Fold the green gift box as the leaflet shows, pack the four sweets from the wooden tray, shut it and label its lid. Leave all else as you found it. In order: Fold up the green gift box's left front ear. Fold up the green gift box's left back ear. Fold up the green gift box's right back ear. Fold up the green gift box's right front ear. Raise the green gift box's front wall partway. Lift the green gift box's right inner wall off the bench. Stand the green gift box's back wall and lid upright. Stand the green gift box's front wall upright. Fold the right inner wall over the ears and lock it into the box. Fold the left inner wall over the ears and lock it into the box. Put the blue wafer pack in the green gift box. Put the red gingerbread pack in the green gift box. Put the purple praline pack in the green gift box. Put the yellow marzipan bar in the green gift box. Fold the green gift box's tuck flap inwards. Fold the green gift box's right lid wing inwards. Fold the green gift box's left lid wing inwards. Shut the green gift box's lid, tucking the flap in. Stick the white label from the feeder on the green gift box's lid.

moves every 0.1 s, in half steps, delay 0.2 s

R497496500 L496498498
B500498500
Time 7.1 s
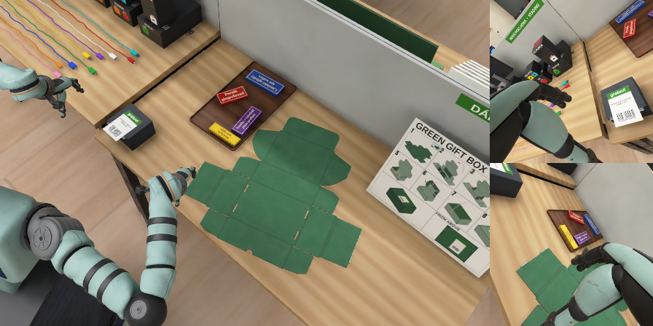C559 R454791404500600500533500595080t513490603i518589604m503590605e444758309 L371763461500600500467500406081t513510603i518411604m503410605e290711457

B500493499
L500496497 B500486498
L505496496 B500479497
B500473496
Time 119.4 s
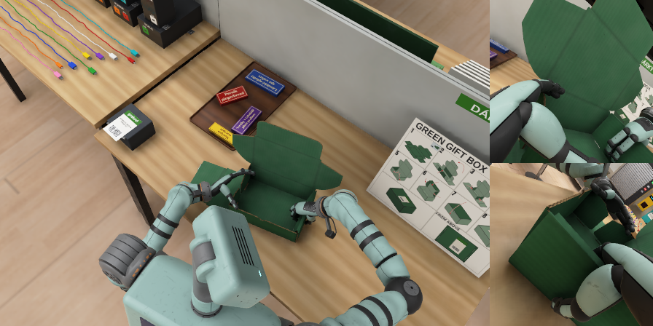C559 R542834398494600502409494542018t513520604i518551604m503551604e596785324 L500818415591512460459507409081t520525595i518397595m506394595e413839353

R507500496506500513500t501511497i499487495m501492497
R507500496505500512500t501513497i499486495m501491497
R506498498505500509500t501513497i500486495
R506496498504500507500t501515496
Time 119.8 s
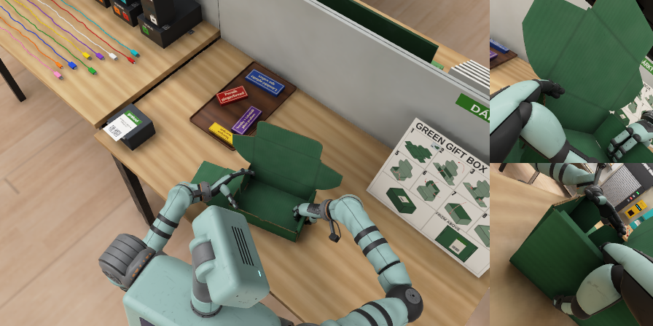C559 R543834398485599507411484542012t513523604i517548605m503548605e597789320 L500818415591512460459507409081t520525595i518397595m506394595e413839353

Ri500489495
Rt500510498i498493497m500495498
Rt500506499i498495498m500496498
Ri499494498
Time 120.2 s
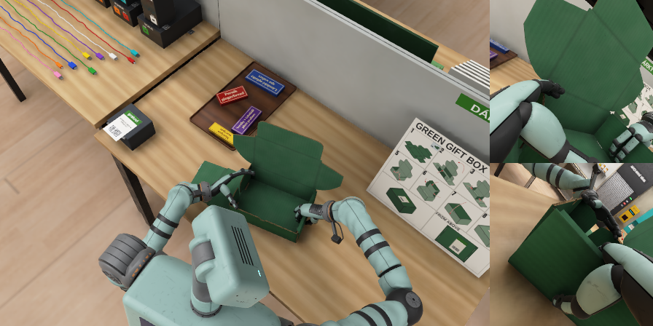C559 R543833398481598508411480541011t513523604i518546605m504546605e597790319 L500818415591512460459507409081t520525595i518397595m506394595e413839353

R504496499t501513496i499489495m500494496
R506494498t501516495i499487494m500493496
R506492498t501519495i499486494m500491496
Ri499486494m501491496
R502494499
Rt501518494i496490496
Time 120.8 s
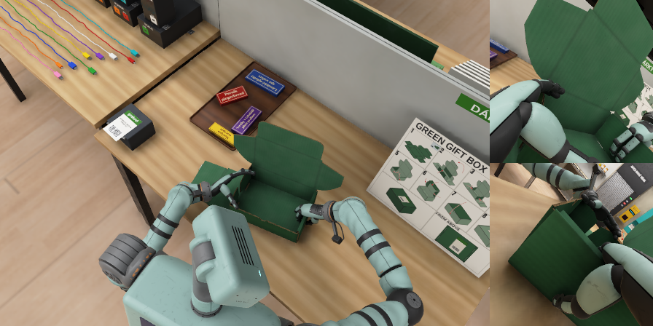C559 R544833398481598508411480541009t513523604i519544604m503545604e597790319 L500818415591512460459507409081t520525595i518397595m506394595e413839353

Ri495492497m500497499
Ri496492496
Rm499496498
Ri498491495
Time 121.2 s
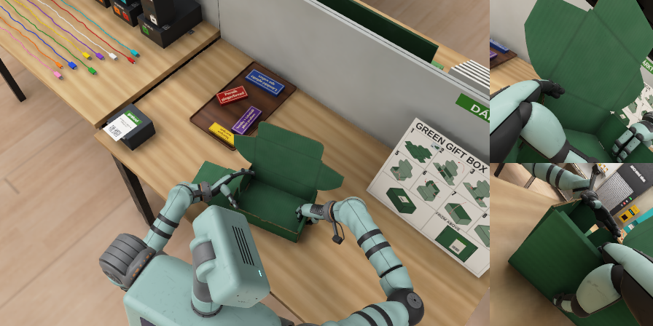C559 R544833398481598508411479541005t513524604i518541604m505542604e598790318 L500818415591512460459507409081t520525595i518397595m506394595e413839353

R500496500t502516495i498492496
R500502500t501514496i499493497m500497498
R500508500t501513497i500495498
R500514500t501512497m501498499
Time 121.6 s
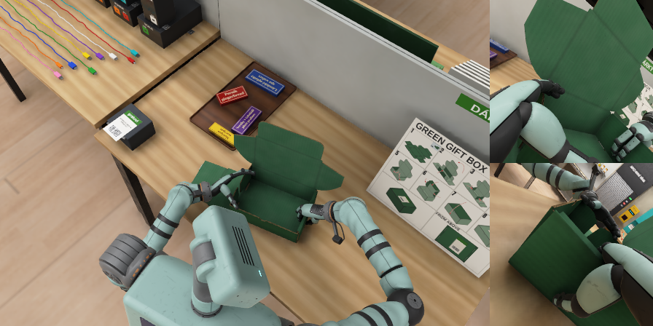C559 R544833398481598508411479541005t513524604i517541604m503542604e597790318 L500818415591512460459507409081t520525595i518397595m506394595e413839353

R500520500t501511497i500496498
R500526500t501511497i500497499
R502532499i500496498m500499500
R502530499t501511497
